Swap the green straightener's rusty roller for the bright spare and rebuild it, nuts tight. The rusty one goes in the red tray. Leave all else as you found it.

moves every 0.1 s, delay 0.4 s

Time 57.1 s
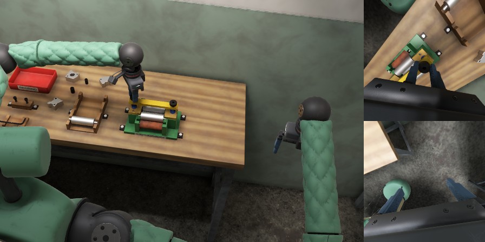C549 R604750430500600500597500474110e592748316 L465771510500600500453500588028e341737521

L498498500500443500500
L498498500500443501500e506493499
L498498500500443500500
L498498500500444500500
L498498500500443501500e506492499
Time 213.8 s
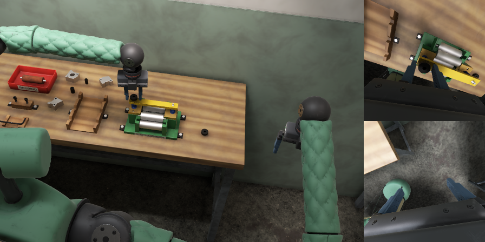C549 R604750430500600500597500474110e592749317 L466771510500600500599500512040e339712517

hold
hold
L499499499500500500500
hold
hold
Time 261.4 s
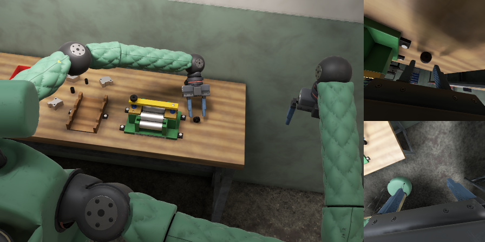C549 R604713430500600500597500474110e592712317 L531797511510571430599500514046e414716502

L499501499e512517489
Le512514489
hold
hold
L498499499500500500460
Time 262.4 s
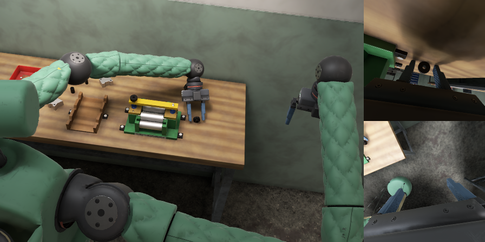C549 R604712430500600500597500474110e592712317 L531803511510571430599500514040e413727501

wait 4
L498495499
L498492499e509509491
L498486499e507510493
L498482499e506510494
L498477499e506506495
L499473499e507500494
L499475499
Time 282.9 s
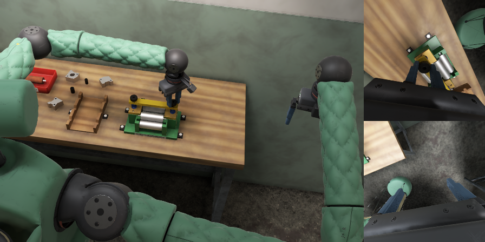C549 R604712430500600500597500474110e592712317 L505772505500600500412500453028e378712517

L499498500500554500500
L499498499500554500500
L499498499500554500512e507501497
Re501494502 L499498499500540500500
L499498499500518500500
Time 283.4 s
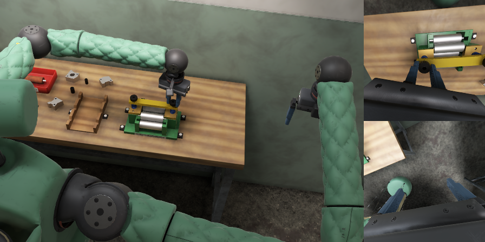C549 R604713430500600500597500474110e592712317 L505772505500600500414500551028e378712517

hold
hold
L498499500500486499500e507501498
L498499500500464499500
L498498499500449500500
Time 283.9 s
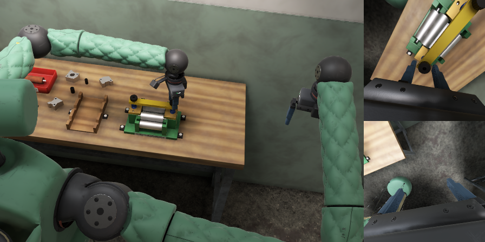C549 R604713430500600500597500474110e592711316 L505772505500600500473500596040e378712517

L498499499500445500500e509505497
Re502498504 L499499499500447500500
L499498499500446500500e506501498
L499499499500446500500
L499496500500446500500
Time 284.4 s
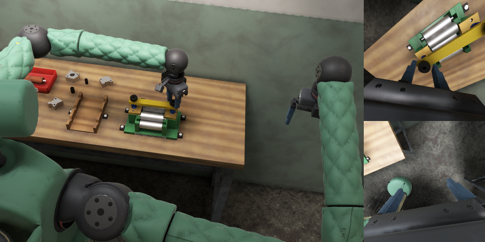C549 R604712430500600500597500474110e592711317 L505772505500600500434500575040e378712517

L498499499500447500500
L498499499500446500500e507503497
Re501495503 L498499499500445500500
L499498500501446500500e509504497
L499500500500445500500
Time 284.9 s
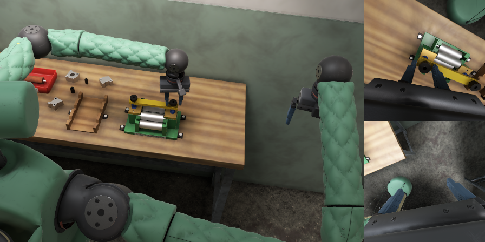C549 R604712430500600500597500474110e592712317 L505772505500600500401500484040e378712517

L500496500500445500500e506501498
Re502499505 L498500499500446500500e506502498
L498498499500447500500
L498497499500445500500
L498500499500446500500e508507497
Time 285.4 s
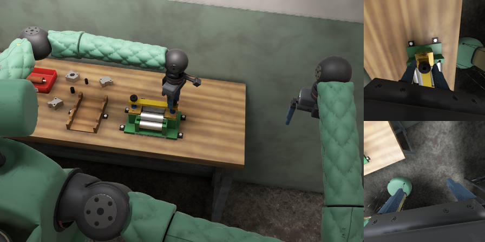C549 R604712430500600500597500474110e592711316 L505771505500600500462500407040e378714517

L499498499500445500500
L499498499500446500500e506503498
L499499499500445500500
L499498500500446500500
L499497500500446499500e505505498
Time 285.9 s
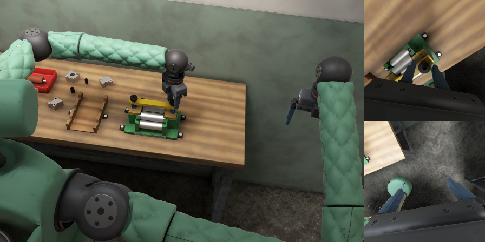C549 R604712430500600500597500474110e592711316 L505772505500600500559500419040e378715517

L498499499500445500500
L498498499500446500500
L499499499500446500500e507506497
L499499499500452500477
L499498499501472500500
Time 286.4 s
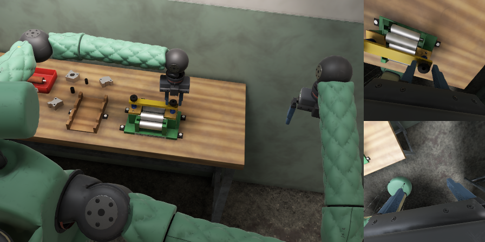C549 R604712430500600500597500474110e592712317 L505772505500600500600500507040e378716517

L498499499
hold
hold
hold
L499498500500523500500
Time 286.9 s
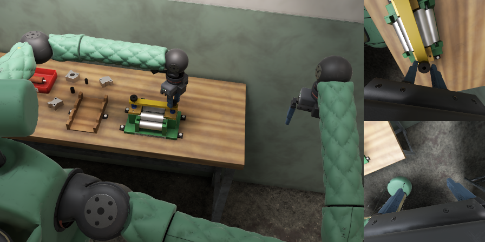C549 R604713430500600500597500474110e592711316 L505772505500600500561500579029e378718516

L499498500500545500500e506498498
L499498500500554499500
L499498500500555500500
L499498500500555500500e506498498
L499498500500554499500
L499498500500555500500e506498498
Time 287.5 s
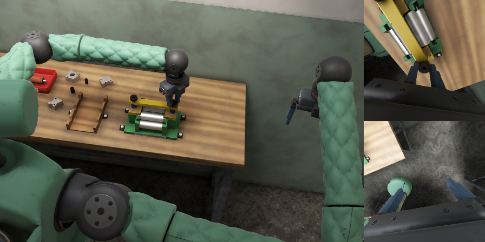C549 R604712430500600500597500474110e592711316 L505772505500600500582500557028e378717517

L499498500500555500500
L499498500500555500500
L499498500500555500500e506498498
L499498500500555500500
L499498500500555500500
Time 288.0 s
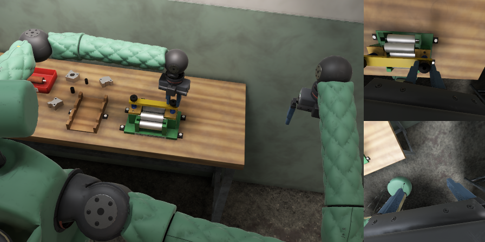C549 R604712430500600500597500474110e592711317 L505772505500600500592500460028e378715517

L499498500500555500500e506499498
L499498499500555500500
L499498499500556500500
L499498499500556500500e509501497
Re501497504 L499498499500555500500
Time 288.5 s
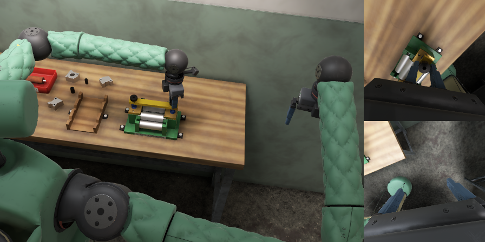C549 R604712430500600500597500474110e592711317 L505772505500600500514500401028e378714517

L499498499500554500500e507498498
L499498499500555500500
L499498499500555500500
L499498499500554500500e509502497
L499498499500554500500
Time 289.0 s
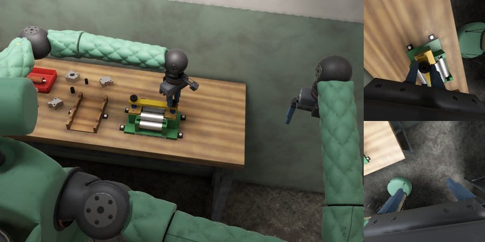C549 R604712430500600500597500474110e592710316 L505772505500600500423500436028e378713517

L499498499500555500500e509500497
Re502501505 L499498499500554500500
L499498499500554500500e507499498
Re502500506 L499498499500554500512
L499498499500540500500
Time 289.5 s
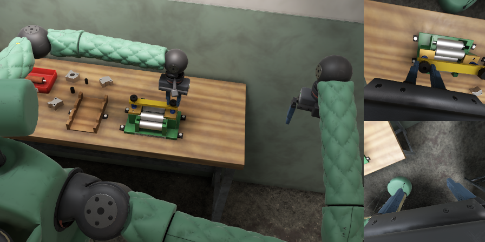C549 R604712430500600500597500474110e592710316 L505772505500600500405500532028e378712517

L499498499500519500500
hold
hold
L498498500501485500500
L498499500501464500500
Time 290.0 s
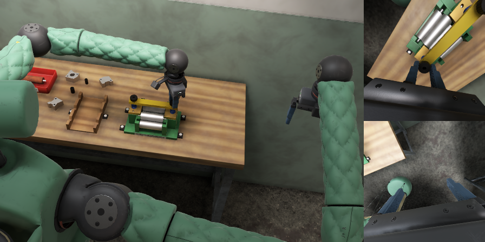C549 R604712430500600500597500474110e592711317 L505772505500600500470500595028e378710517

L498499499500451500500
L498498499500446500500
L499498499500445500500e505503498
L499499499500446499500
L499498499500446500500
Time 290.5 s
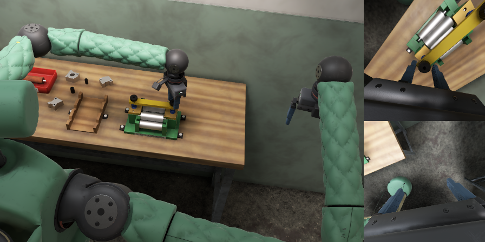C549 R604713430500600500597500474110e592711317 L505772505500600500451500587040e378711517

L499498499500445500500e508505497
Re501495503 L499499499500447500500
L498499499500447500500e505504498
L498500500500445500500
L499496500501445500500e506500498
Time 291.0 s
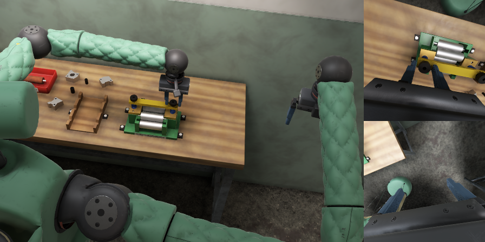C549 R604712430500600500597500474110e592712317 L505772505500600500400500503040e378713517

Re501498504 L498499499500445500500e506503498
L499498499500445500500
L499497499500447500500
L498499499500447500500e508506497
Re502497504 L498498500500445500500
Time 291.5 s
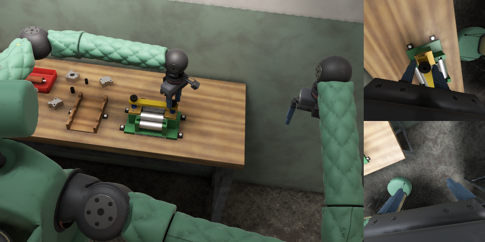C549 R604712430500600500597500474110e592712317 L505772505500600500444500417040e378713517

L499499500500445500500e506503498
L499500499500445500500
L499496499500445500500
L498498499500447500500
L498499499500446500500e507506497
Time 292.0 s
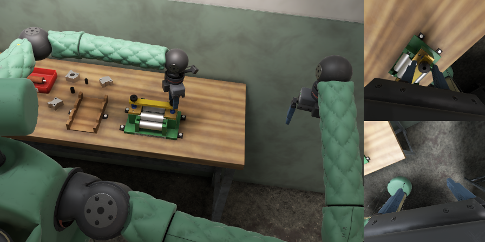C549 R604712430500600500597500474110e592710316 L505772505500600500541500409040e378714517

L499498499500446500500
L499498499501446500500e508504497
L498500499501446500500
L499498500500445499500e506505498
L499499500500452499477
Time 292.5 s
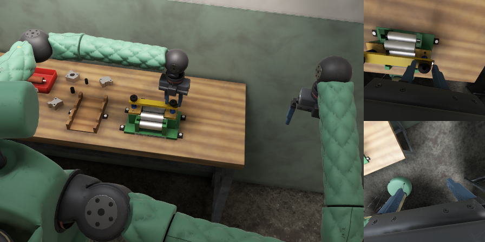C549 R604712430500600500597500474110e592711317 L505772505500600500599500487040e378716517

L498498500500473500500
L498498499500491500500
hold
hold
hold
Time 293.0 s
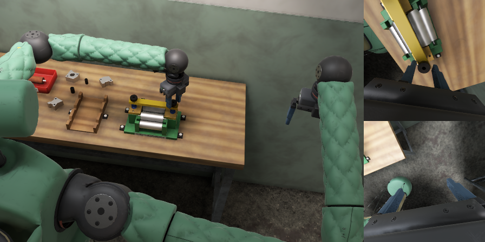C549 R604713430500600500597500474110e592711316 L505772505500600500566500575040e378718517

hold
hold
hold
hold
hold
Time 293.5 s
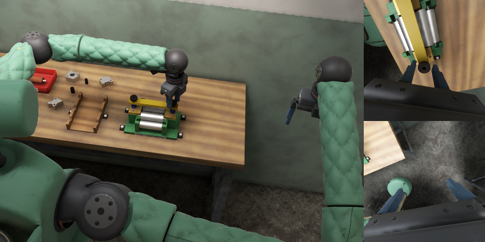C549 R604712430500600500597500474110e592711316 L505772505500600500560500580032e378718517

hold
L499498499500523500500
L499498499500545500500e506498498
L499498499500553500500
L499498500500554500500e506497498
L499498500500555500500
L499498500500555500500
L499498500500554500500e506498498
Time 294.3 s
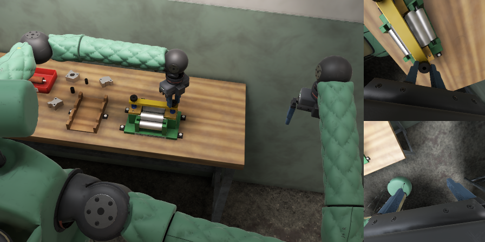C549 R604712430500600500597500474110e592711317 L505772505500600500583500556029e378718517

L499498499500555500500
L499498499500555500500
L499498499500554500500e506498498
L499498499500555500500
L499498499500553500500
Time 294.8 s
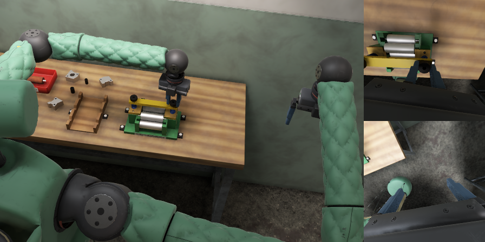C549 R604712430500600500597500474110e592711316 L505772505500600500592500460029e378716517

L499498500500553500500e505500498
L499498499500554499500
L499498499500554499500
L499498499500555500500e506499498
L499498499500555500500
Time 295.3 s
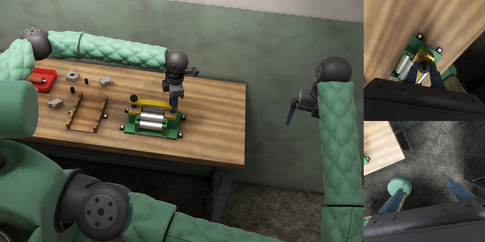C549 R604712430500600500597500474110e592711317 L505772505500600500513500401029e378714517

L499498499500555500500
L499498499500554500500e507501497
Re500495504 L499498499500553500500
L499498499500553500500e506499498
Re502501505 L499498500500554500500
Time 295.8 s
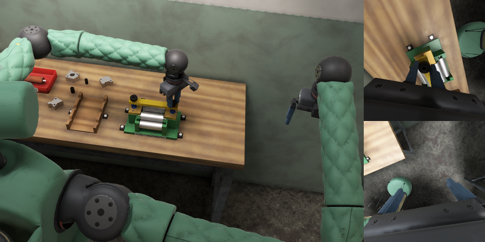C549 R604713430500600500597500474110e592712317 L505772505500600500423500437028e378713517

L499498500500555500500
L499498499500555500500
L499498499500554500500
L499498499500554500512e506501498
Re502497504 L499498499500540500500
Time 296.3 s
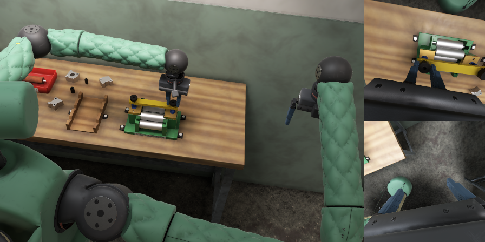C549 R604713430500600500597500474110e592712317 L505772505500600500405500532028e378711517

L499498499500519500500
hold
hold
L498498500500486500500
L498498500500464500500
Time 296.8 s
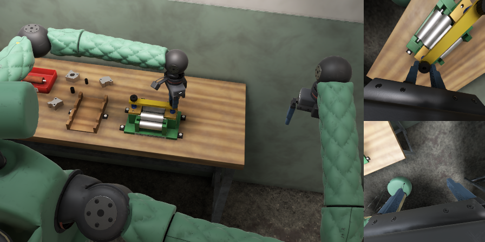C549 R604713430500600500597500474110e592712317 L505772505500600500470500595032e378711517

L499499500500450500500
L499499499500446500500
L499499499500446500500e508504497
Re502498504 L498498499500445500500
L498497499501445500500e506501498
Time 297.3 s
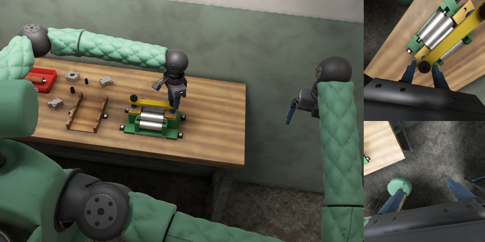C549 R604712430500600500597500474110e592711317 L505772505500600500451500587040e378711517

L498500499500446500500
L500496500500445499500
L499500499500445500500e508505497
Re501498504 L499498499500447500500
L498498499500446500500e506502498
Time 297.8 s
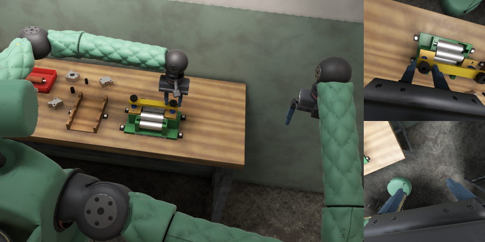C549 R604713430500600500597500474110e592711316 L505773505500600500400500504040e378713517

L498500499500445500500
L499496500501446500500
L499499499500445500500e508506497
L499498499500445500500
L498498499500447500500e506503498
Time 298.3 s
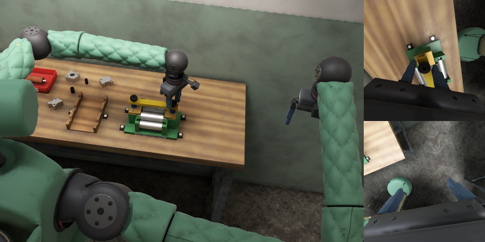C549 R604713430500600500597500474110e592711316 L505773505500600500444500417040e378714517

L498500499500447500500
L499498500500445500500
L499497500500445500500e508506497
L498499499500446500500
L498498499500445499500e505506498
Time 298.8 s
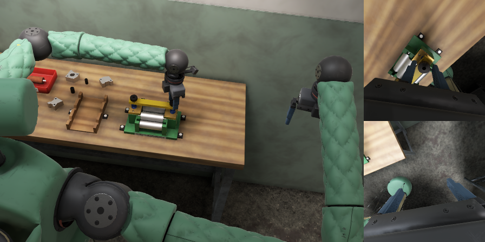C549 R604713430500600500597500474110e592711316 L505772505500600500541500409040e378714517

L498499499500445499500
L499498499500445500500e508505497
L499499499500447500500
L499498500500447500500e508506497
L498499500500452500477
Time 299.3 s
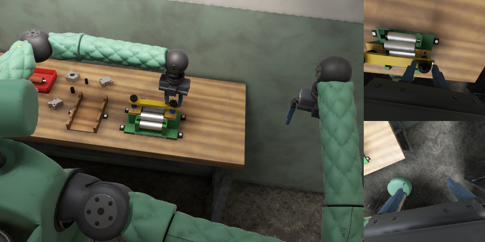C549 R604713430500600500597500474110e592711316 L505772505500600500599500486040e378716517

L499498499500472500500
L499499499500491500500
hold
hold
L498498499
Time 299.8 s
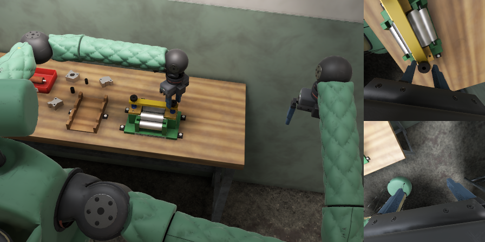C549 R604713430500600500597500474110e592711316 L505772505500600500567500575040e378718516

hold
hold
hold
hold
L499498500501522499500e508498498
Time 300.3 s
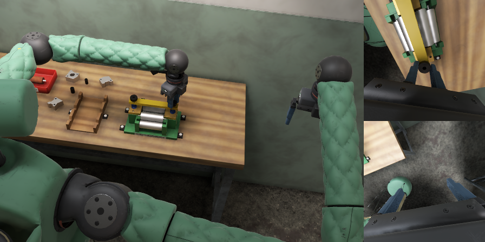C549 R604712430500600500597500474110e592711316 L505772505500600500561501580029e378719516

L499498500500545499500
L499498500500554500500e506498498
L499498500501555500500
L499498500501554500500e506497498
L499498500500554500500
L499498500500556500500e506497498
L499498500500556499500
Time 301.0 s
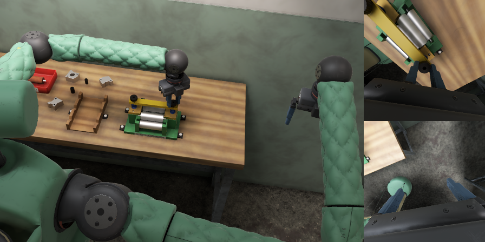C549 R604712430500600500597500474110e592711317 L505772505500600499592500538029e378718517

L499498500500555499500
L499498500500554500500e506498498
L499498500500554500500
L500498500500555500500
L500498500500555499500e506500498
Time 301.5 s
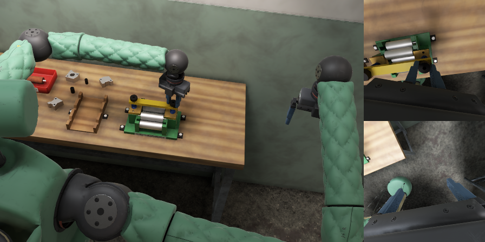C549 R604712430500600500597500474110e592711317 L505772505500600500581500442029e378715517

L500498499500554499500
L499498499500556500500
L499498499500555500500e506499498
L499498499500555500500
L499498499500555500500
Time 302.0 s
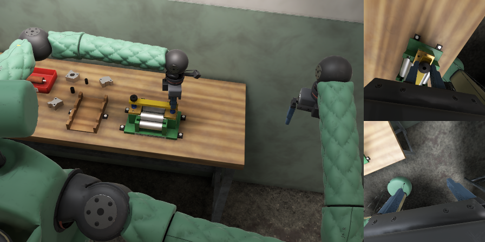C549 R604712430500600500597500474110e592711317 L505773505500600500494500400029e378714517

L499498499500555500500e506500498
Re501496504 L499498499500554500500
L499498499500554500500
L499498499500555500500
L499498499500556500500
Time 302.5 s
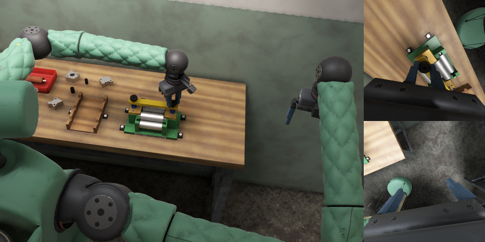C549 R604712430500600500597500474110e592712317 L505773505500600500412500453029e378713517

L499498499500556500500e506501498
Re502497504 L499498499500557500500
L499498499500556500500
L499498499500542500500
L498499499500519500500
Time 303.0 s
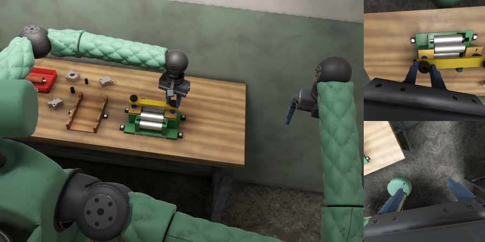C549 R604713430500600500597500474110e592711317 L505773505500600500413500549030e378712517

hold
hold
hold
hold
L498499499500508500500
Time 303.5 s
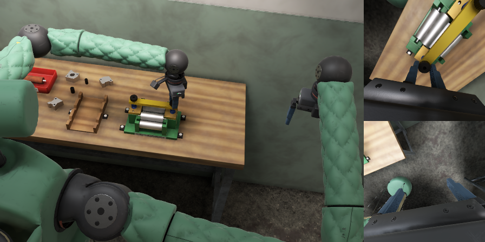C549 R604713430500600500597500474110e592711316 L505773505500600500472500596029e378711517

L498499499500514500500
L499499499500511500500
hold
hold
L499499499500501500517
hold
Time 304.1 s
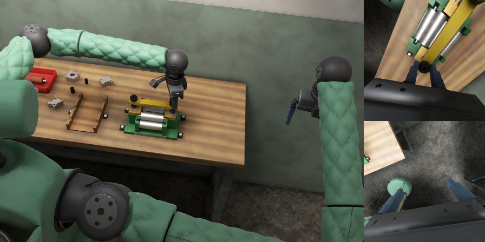C549 R604712430500600500597500474110e592711316 L505773505500600500481500598029e378711517

hold
hold
L498498500
hold
hold
hold
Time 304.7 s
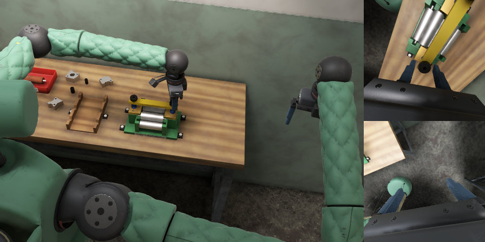C549 R604712430500600500597500474110e592711317 L505773505500600500485500599046e379711517

L499491499
L497482498500500500540
L489472494500500500540
L479464489500500500538e490484503
L468467483e481482505
L460473477
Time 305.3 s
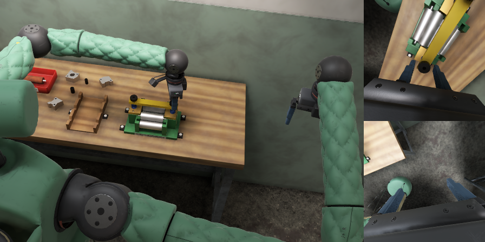C549 R604712430500600500597500474110e592711316 L505772505500600500485500599046e378711517

L456479476
L456482476
L458488477
L462491479
L473493485
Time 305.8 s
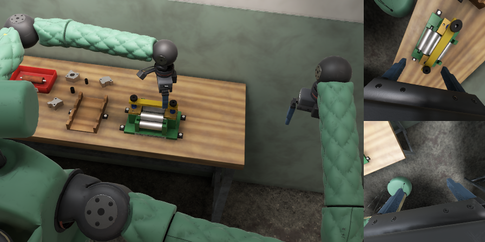C549 R604713430500600500597500474110e592712317 L493757497500600500486500599090e367702519

L483495490
L492498495
L497499498500500500500
hold
hold
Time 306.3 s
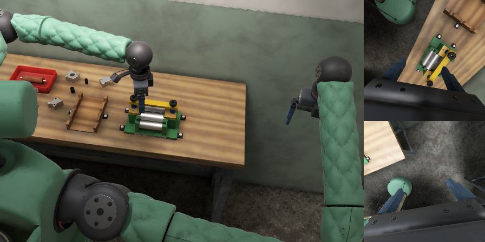C549 R604712430500600500597500474110e592711317 L474750485500600500486500599090e352700521

hold
hold
hold
hold
hold
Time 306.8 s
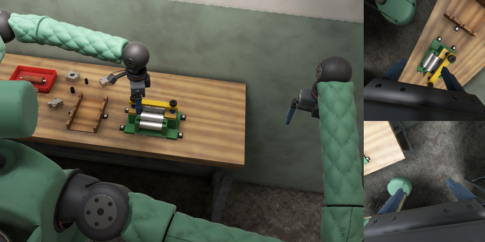C549 R604713430500600500597500474110e592711317 L472750484500600500486500599090e351700521

hold
hold
hold
hold
hold
